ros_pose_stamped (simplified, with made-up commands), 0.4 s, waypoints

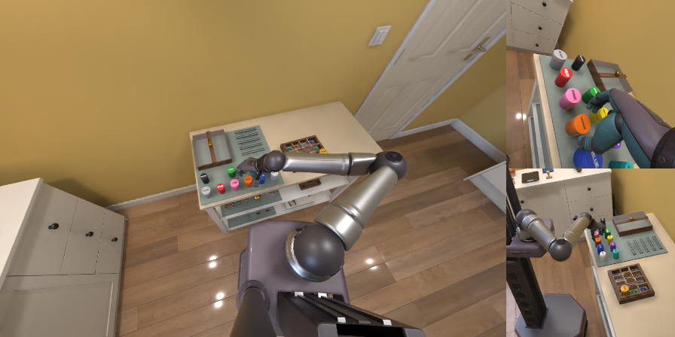R 396 197 88, 1 0 -100, 47 88 0, 55, tips 15 12 124, 24 81 126, 6 82 125, -10 40 66, -21 39 59. Base. Camera 10 156 810, 51 2 -86, 4 -100 0
pose: {position: {x: 0.3960, y: 0.1971, z: 0.0882}, orientation: {x: 0.240, y: 0.971, z: 0.001, w: 0.003}}
gripper: {position: 0.0546}
thumb: {thumb_x: 0.0152, thumb_y: 0.0119, thumb_z: 0.1240}
index: {index_x: 0.0241, index_y: 0.0815, index_z: 0.1257}
middle: {middle_x: 0.0063, middle_y: 0.0815, middle_z: 0.1252}
ring: {ring_x: -0.0097, ring_y: 0.0403, ring_z: 0.0657}
little: {little_x: -0.0210, little_y: 0.0392, little_z: 0.0593}
base: {forward: 0.0000, left: 0.0000, turn_left: 0.000}

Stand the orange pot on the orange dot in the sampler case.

pose: {position: {x: 0.3943, y: 0.1963, z: 0.0790}, orientation: {x: 0.240, y: 0.971, z: 0.001, w: 0.000}}
gripper: {position: 0.0521}
thumb: {thumb_x: 0.0153, thumb_y: 0.0148, thumb_z: 0.1240}
index: {index_x: 0.0241, index_y: 0.0791, index_z: 0.1257}
middle: {middle_x: 0.0063, middle_y: 0.0791, middle_z: 0.1252}
little: {little_x: -0.0216, little_y: 0.0392, little_z: 0.0595}
base: {forward: 0.0001, left: 0.0002, turn_left: 0.000}
